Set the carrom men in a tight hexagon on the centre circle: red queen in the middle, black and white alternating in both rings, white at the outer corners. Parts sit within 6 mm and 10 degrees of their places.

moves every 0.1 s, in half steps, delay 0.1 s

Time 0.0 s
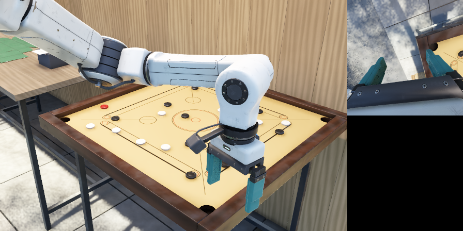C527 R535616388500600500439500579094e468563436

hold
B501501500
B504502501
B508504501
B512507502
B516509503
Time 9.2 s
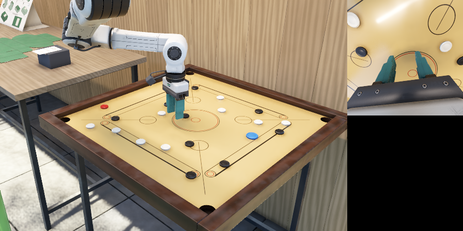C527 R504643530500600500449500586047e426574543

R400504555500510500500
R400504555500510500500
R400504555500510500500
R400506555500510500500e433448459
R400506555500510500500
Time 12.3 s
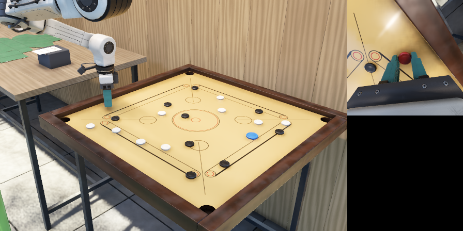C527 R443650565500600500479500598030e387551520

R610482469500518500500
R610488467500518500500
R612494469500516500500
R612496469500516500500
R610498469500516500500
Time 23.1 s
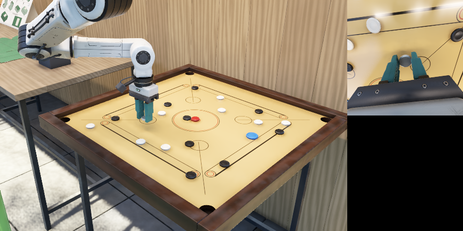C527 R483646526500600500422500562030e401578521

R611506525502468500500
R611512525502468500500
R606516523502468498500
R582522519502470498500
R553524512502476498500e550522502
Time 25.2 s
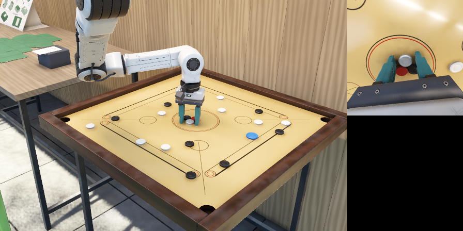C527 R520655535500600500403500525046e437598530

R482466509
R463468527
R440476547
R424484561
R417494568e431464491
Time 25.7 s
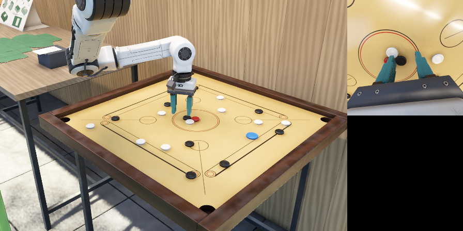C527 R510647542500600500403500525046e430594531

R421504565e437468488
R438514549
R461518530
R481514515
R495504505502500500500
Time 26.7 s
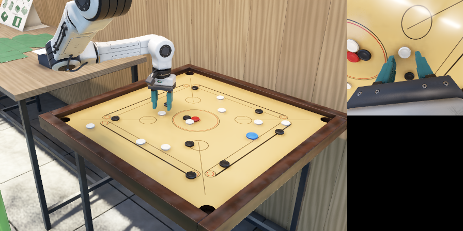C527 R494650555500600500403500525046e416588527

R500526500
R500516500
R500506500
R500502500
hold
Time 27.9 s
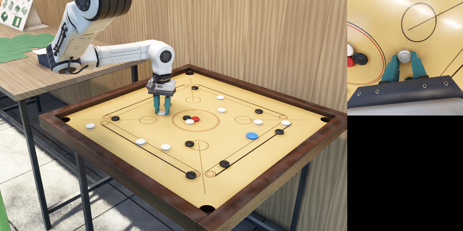C527 R495655555500600500403500525030e417590526

R549458496
R572464493
R584478493e570500543
R586496493
R586510493
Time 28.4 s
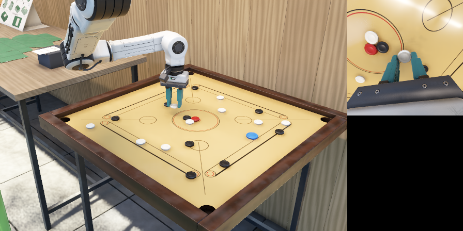C527 R508646554500600500403500525030e428589534

R574522493
R549528496
R523522497
R508510499
R502502500
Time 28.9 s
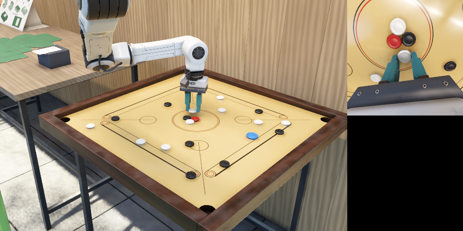C527 R524651553500600500403500524030e442592538

hold
hold
R498510498
R499522496500500500512
R499520496
R499508496500500500516
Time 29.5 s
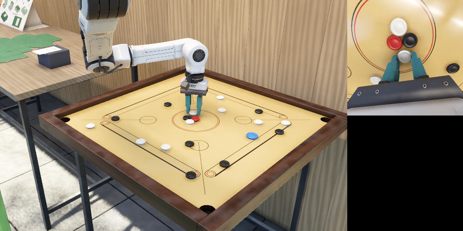C527 R524654552500600500403500525030e443593537

hold
hold
R498500500
R500498500
R500484502
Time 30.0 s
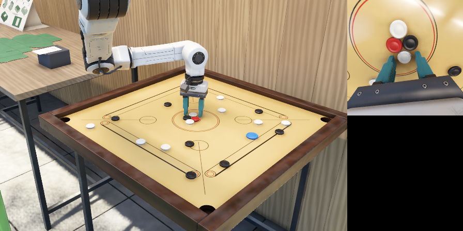C527 R524655552500600500403500525046e442594536

R501472508
R502470527500506500500e503476523
R505474547500514500500e510468530
R507480574500518500500e517464533
R508484592500520500500e525462534
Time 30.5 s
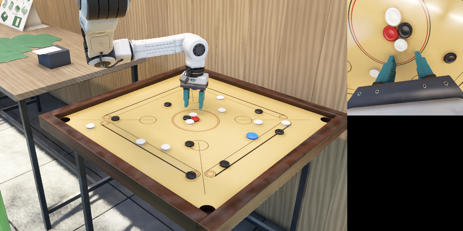C527 R525649559500600500405500531046e443589540

R508488602500522500500e531460535
R508492604500522500500e536462532
R508496604500522500500e542464529
R508496604500522498500e546464527
R510498605502522498500
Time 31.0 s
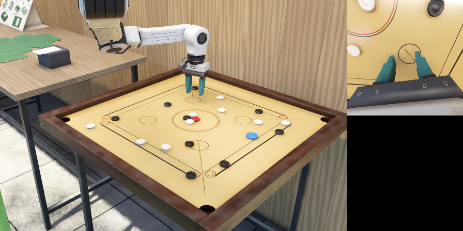C527 R527647586500600499413500549046e452579549

R508502602502522500500
R509506599502522500500
R507506598502520500500
R506512578502518500500
R504516553502516500500
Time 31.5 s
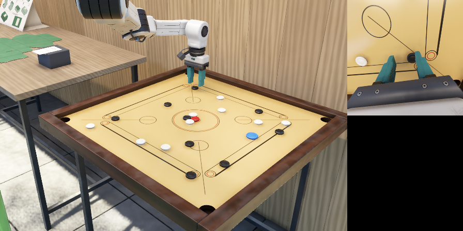C527 R529648612500600499424500565046e471570554

R502514527502512500500
R500506510
R500502502
hold
hold
R500514500
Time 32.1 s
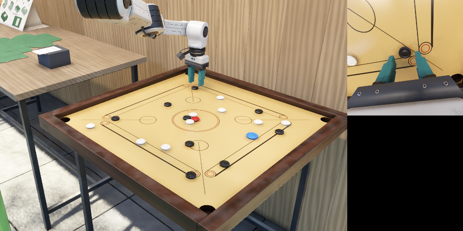C527 R529650617500600500428500570046e483567554

R500528500500500500485
R500528500
R500516500
R498506500
hold
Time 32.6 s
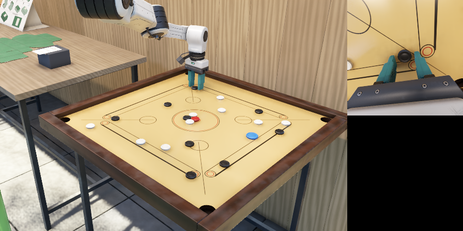C527 R529655617500600500428500570044e487567552

hold
R500500500500500500495
hold
R500498498
R501486492500506498500
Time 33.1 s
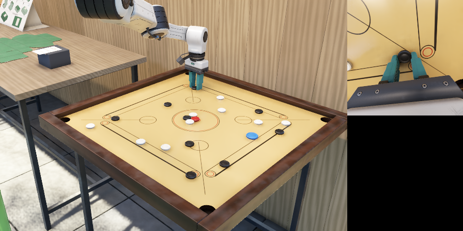C527 R529655617500600500428500570030e488568552

R501474482500512498500
R502468462500514500500
R505472440500514502500
R504476424498514500500
R504480412498516500500
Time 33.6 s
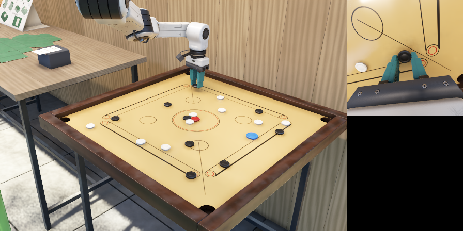C527 R530650610500600501435499576030e472571553

R505486404498518500500
R508492398498520500500
R508494398498520500500
R506498398498520502500
R506502398498518502500
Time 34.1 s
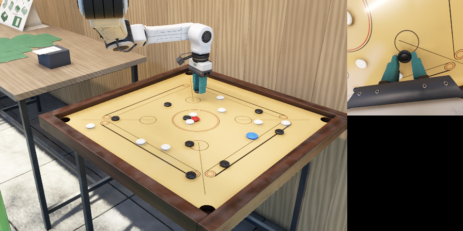C527 R531646585501600501448500586030e457579550

R507504400500518500500
R507508400500520500500
R507514400498520500500
R506518410498518502500e496518485
R504522434500516502500e499512492
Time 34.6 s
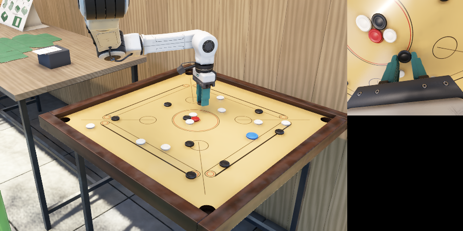C527 R533648559501600500464500593030e451586544

R502520462500512500500
R500512484
R501502496
R500498500500502500500
R500498500
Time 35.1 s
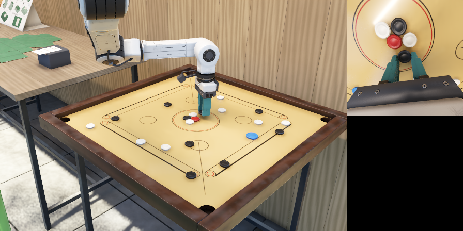C527 R534652549500600500472500596030e451588543

R500500500
R500508498
R496518497500500500511
R494518497
R494512499500500500516
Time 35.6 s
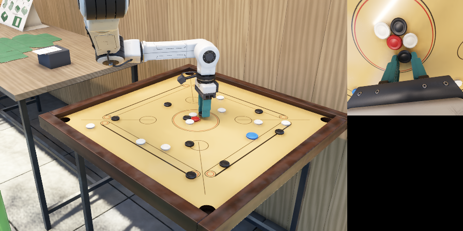C527 R534653549500600500473500596030e451589542

hold
hold
hold
R500498500
R502488500
R504474501
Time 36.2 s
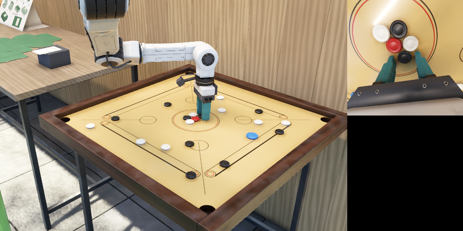C527 R533655549500600500473500596046e450590542

R511470506500508500500
R521474511500520500500
R532480517500530500500
R541484523500534500500
R548490528500536500500
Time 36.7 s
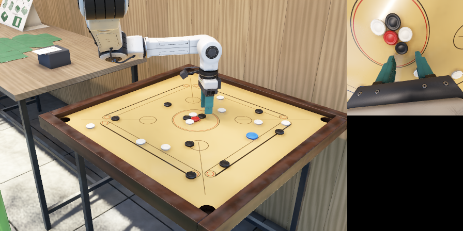C527 R537649551500600500485500599046e454586545

R550494530500538500500
R550500528500538500500
R548504528500536498500e553476512
R539510522500534498500
R524512514500530500500
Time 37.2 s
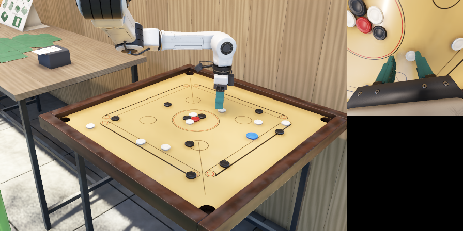C527 R550648558500600500519500598046e468579550

R511510506500518500500
hold
R500500500
hold
hold
R500514500
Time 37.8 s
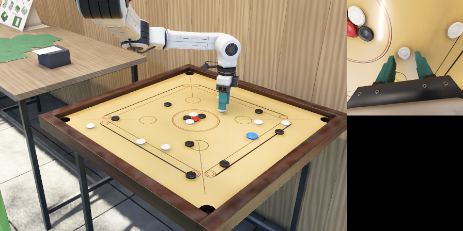C527 R553650560500600500533501595046e472578550

R498526500500500500485
R498526498
R500516500
hold
hold
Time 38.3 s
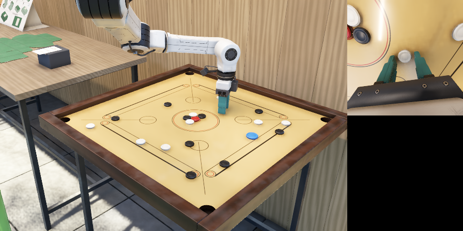C527 R553655560500600500533500595038e473580549

hold
R500500500500500500495
hold
hold
hold
R497490495500506500500
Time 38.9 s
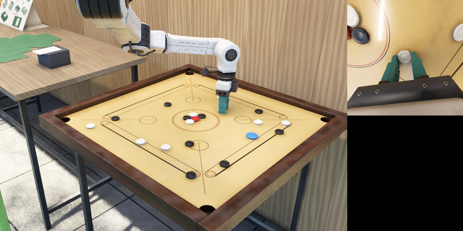C527 R553655560500600500533500595030e473580549

R493474491500516500500
R478462474500526500500
R456460447500530500500e448486512
R439472426500532500500
R432492417500534500500
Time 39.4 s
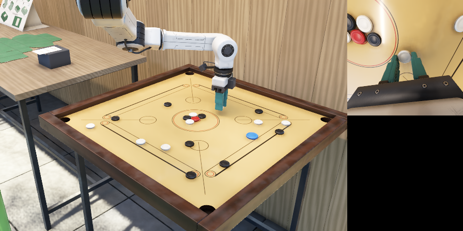C527 R548649554500600500547500588030e466578550

R441512426500532502500
R458526447500530502500
R478524472498522502500
R492512489498510500500
R498504498
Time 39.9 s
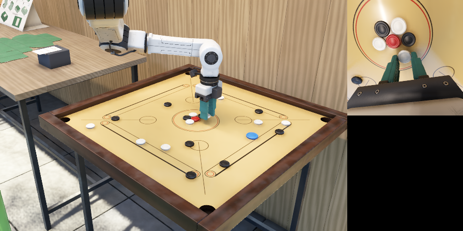C527 R536651539500600500569500572030e455580549

hold
hold
R498510502
R495522503500500500511
R495520503
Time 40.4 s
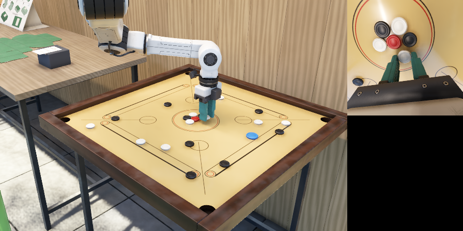C527 R535652539500600500570500572030e454581548

R497508504500500500516
R498502502
hold
hold
hold
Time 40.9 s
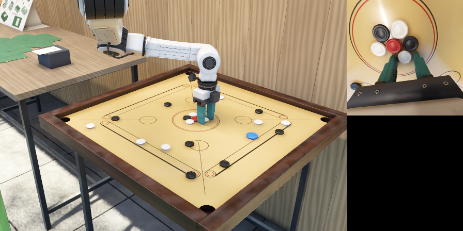C527 R535655539500600500570500572045e453582548

hold
R500496500
R502484498
R507472497
R526470490502504500500
R547474481500506500500
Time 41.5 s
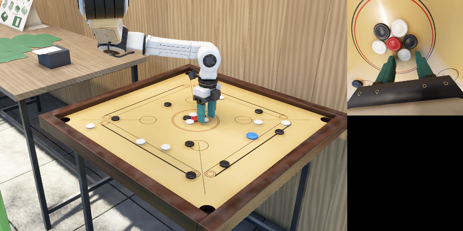C527 R535652539500600500570500572046e454581548

R573480473500508500500e578490508
R592484468500510500500e598488505
R601490465500512500500
R601492463500512500500
R601494463500510500500
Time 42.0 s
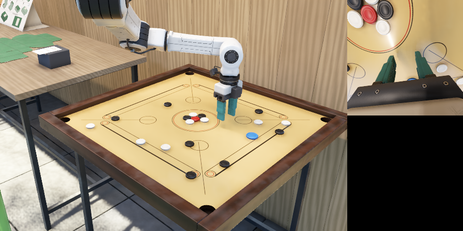C527 R555647532500600500575500566046e475578550

R603496463500510498500
R603500465500512498500
R603502465500512498500
R601506463500510498500e602482455
R597508464500510498500
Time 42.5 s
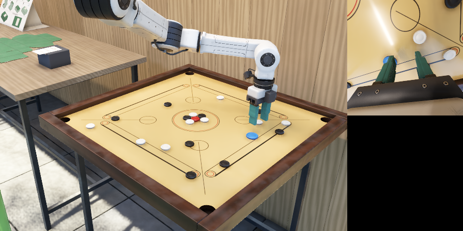C527 R582647523499600500582501558046e502577542

R577512475502510498500
R551516484500508498500
R523510493
R506504499500502500500
hold
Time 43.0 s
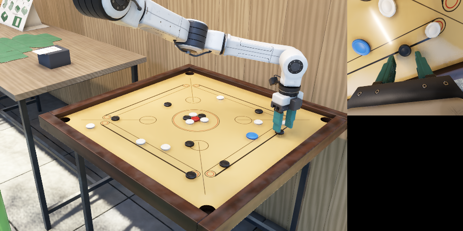C527 R599650517500600500586500552046e519574531

hold
R500512500
R502526498500500498485
R500526498
R500516500
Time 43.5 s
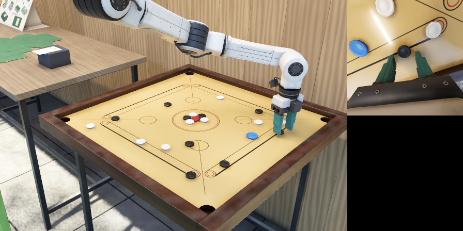C527 R599653516500600500586500551046e520575530

hold
R500502500
hold
R500500500500500500495
hold
